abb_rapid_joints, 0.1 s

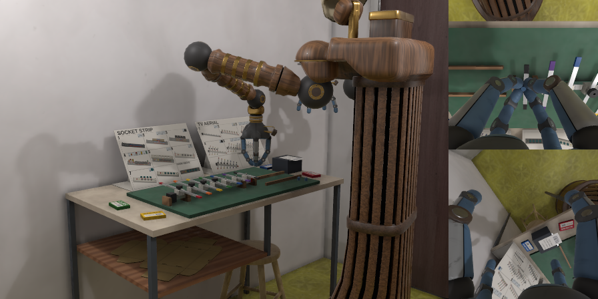R joints 102 116 -95 106 114 -79 -89, 450 -678 318, 0 0 -100, 0 100 0, 195, tips 0 -110 179, 109 0 179, 0 109 179, -109 0 179. L joints 26 108 -109 132 91 -64 43, 448 19 135, 0 -1 -100, -51 86 0, 9, tips 0 14 178, 14 0 179, 0 -14 178, -15 0 179. Torso joints 344. Base. Camera -612 1918 573, 53 -83 -17, -84 -54 0
T_ROB_R: MoveAbsJ [101.9,116.2,-94.6,106.2,114.3,-78.8,-89.1], vmax, fine, tool0;
T_ROB_R: g_MoveTo 195.4;
T_ROB_R: Set_thumb [0.0,-109.6,178.9];
T_ROB_R: Set_index [109.4,0.0,179.0];
T_ROB_R: Set_middle [0.0,109.4,179.0];
T_ROB_R: Set_ring [-109.4,0.0,179.0];
T_ROB_L: MoveAbsJ [26.4,107.9,-108.6,131.9,91.4,-64.0,42.7], vmax, fine, tool0;
T_ROB_L: g_MoveTo 9.3;
T_ROB_L: Set_thumb [0.0,14.4,178.4];
T_ROB_L: Set_index [13.8,0.0,179.1];
T_ROB_L: Set_middle [-0.3,-14.4,178.0];
T_ROB_L: Set_ring [-14.6,0.2,178.8];
Set_torso [344.2];
Set_base [0.0,0.0,0.0];

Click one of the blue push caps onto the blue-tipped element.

T_ROB_L: MoveAbsJ [32.2,108.2,-109.3,130.8,91.8,-63.6,35.6], vmax, fine, tool0;
T_ROB_L: g_MoveTo 0.0;
T_ROB_L: Set_thumb [0.0,7.8,174.4];
T_ROB_L: Set_index [2.9,0.6,173.1];
T_ROB_L: Set_middle [0.6,-6.4,173.1];
T_ROB_L: Set_ring [-3.3,-0.3,172.7];
Set_base [0.0,-0.1,0.0];
